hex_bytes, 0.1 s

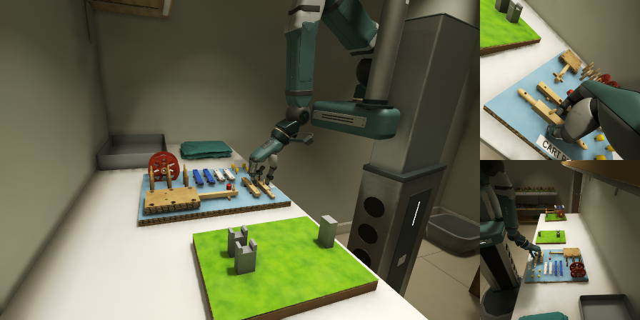R 81 289 692, 1 100 0, -95 1 -32, 10, tips 15 29 124, 16 65 125, 6 44 75. Base. Camera 326, 1 30 95, 100 -5 0

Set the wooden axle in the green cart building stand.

800800800800800800E6D7FF81C7FF8017EA800800800800800800800
